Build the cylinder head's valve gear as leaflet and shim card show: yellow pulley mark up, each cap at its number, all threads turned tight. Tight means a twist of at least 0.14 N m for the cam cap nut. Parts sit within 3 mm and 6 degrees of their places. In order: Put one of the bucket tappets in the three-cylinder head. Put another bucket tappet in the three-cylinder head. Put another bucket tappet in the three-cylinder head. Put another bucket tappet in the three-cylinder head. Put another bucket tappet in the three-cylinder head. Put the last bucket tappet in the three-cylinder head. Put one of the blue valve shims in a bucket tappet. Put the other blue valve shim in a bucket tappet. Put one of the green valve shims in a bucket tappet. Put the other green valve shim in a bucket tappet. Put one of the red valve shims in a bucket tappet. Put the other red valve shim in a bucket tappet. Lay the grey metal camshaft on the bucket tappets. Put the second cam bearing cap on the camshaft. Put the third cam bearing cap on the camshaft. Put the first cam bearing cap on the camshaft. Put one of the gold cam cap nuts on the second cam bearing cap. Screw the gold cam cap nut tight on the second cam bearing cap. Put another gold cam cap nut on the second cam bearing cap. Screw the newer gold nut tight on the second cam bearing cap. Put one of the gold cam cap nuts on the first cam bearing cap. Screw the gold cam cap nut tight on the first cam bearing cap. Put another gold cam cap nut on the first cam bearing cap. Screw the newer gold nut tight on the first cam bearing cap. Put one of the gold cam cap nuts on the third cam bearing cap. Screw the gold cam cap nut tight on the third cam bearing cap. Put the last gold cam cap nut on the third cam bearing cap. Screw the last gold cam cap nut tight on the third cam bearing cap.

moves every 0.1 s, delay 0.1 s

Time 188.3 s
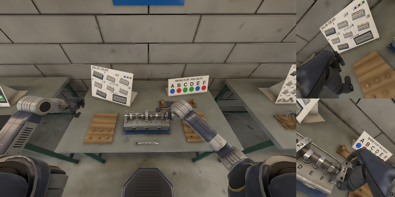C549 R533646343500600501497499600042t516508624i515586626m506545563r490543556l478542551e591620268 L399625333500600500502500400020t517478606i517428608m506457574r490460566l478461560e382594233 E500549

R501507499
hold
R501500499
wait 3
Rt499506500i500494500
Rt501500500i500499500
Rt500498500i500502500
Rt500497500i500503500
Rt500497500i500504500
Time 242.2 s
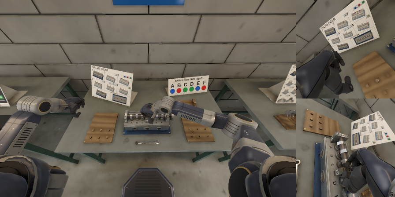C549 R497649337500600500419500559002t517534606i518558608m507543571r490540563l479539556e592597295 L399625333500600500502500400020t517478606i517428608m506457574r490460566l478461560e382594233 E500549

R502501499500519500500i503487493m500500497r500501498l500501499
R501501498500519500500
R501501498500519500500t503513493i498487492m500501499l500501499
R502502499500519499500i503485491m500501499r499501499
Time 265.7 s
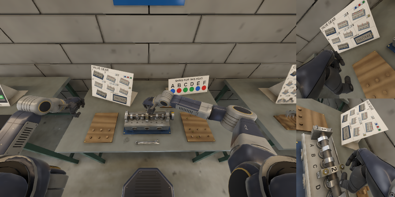C549 R499649352500600500427500568010t518529606i517565608m506543574r490540566l479539560e589590301 L399625333500600500502500400020t517478606i517428608m506457574r490460566l478461560e382594233 E500549

R486499479
R497498475
R513499489t503501499
R522500508t501501500e513494495
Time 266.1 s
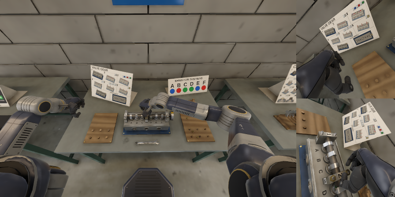C549 R495649346500600500427500568010t517529607i517565608m506543574r490540566l479539560e588592301 L399625333500600500502500400020t517478606i517428608m506457574r490460566l478461560e381594233 E500549

R515500519
R505501524
R488500508
R480499490
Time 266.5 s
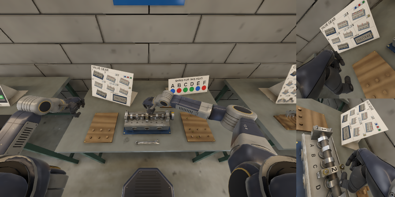C549 R499649352500600500427500568010t518530606i517565608m506543574r490540566l479539560e589590301 L399625333500600500502500400020t517478606i517428608m506457574r490460566l478461560e382594233 E500549

R486498479
R498498477
R514500490e513498493
R522500508
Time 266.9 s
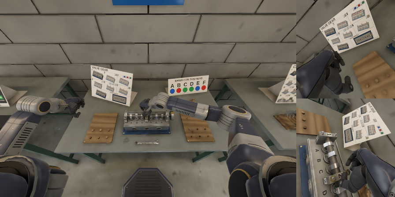C549 R495649346500600500427500568010t518529607i517565608m506543574r490540566l479539560e588591301 L399625333500600500502500400020t517478606i517428608m506457574r490460566l478461560e382594233 E500549

R515499519
R506500526
R495500517
R481500491
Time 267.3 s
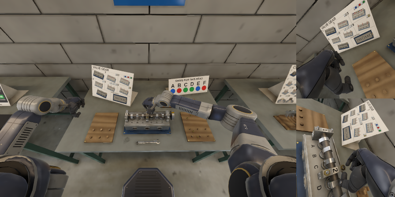C549 R500649353500600500427500568010t518529607i518565608m506543574r490540566l479539560e590589302 L399625333500600500502500400020t517478606i517428608m506457574r490460566l478461560e382594234 E500549

R487498483
R499498487
R505499492t507501499e507498497
R507499499t502501499
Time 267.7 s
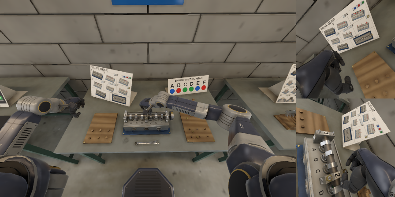C549 R495649349500600500427500568010t517529607i518565608m506543574r490540566l479539560e587590301 L399625333500600500502500400020t517478606i517428608m506457574r490460566l478461560e381594232 E500549

Rt500500499
Rt499500500
R501500500
R500499498500498500500
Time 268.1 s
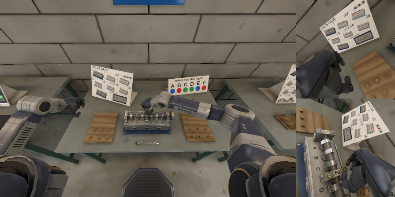C549 R497649349500600500427500568009t518530606i518565608m506543574r490540566l479539560e589589301 L399625333500600500502500400020t517478606i517428608m506457574r490460566l478461560e382594233 E500549

R500499498500495500500
R501499499501492500500
R501499499500490500500
R501500500500490500500
